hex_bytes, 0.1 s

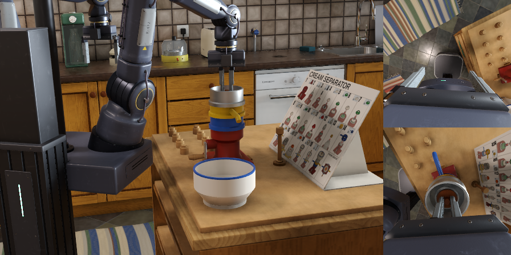R 99 294 1547, 0 100 0, 100 0 -5, 15. L -329 221 1812, 0 100 0, 95 0 -31, 110. Base. Camera 1328, -1 26 97, 100 4 0

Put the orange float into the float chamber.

7FB8017FC800800800BCE800800800800800800000800800800
